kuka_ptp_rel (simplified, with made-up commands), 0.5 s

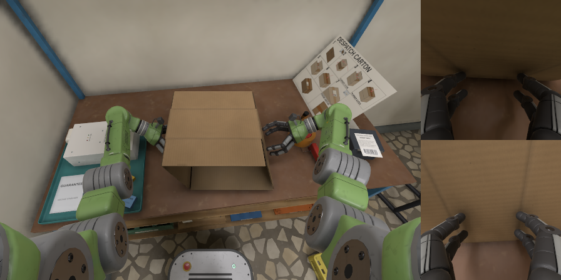R joints 27 35 26 19 101 -137 32, 569 -246 82, -3 82 -57, 100 -2 -8, 90, tips 18 -53 147, 18 53 147, -18 53 147, -18 -53 147. L joints 16 24 30 28 97 -127 33, 571 132 58, -7 -82 -57, -100 2 9, 90, tips 18 54 147, 18 -52 147, -18 -52 147, -18 52 147. Torso joints 676. Base. Head 0 55. Camera 107 -1 752, 57 0 -82, 0 -100 0

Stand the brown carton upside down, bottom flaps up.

R: PTP_REL {A1 2.55, A2 -5.60, A3 3.95, A4 5.10, A5 1.40, A6 0.10, A7 -5.28}
R: GRIP(81.0)
L: PTP_REL {A1 0.78, A2 -6.78, A3 3.38, A4 7.19, A5 -0.21, A6 2.33, A7 -5.53}
L: GRIP(84.9)
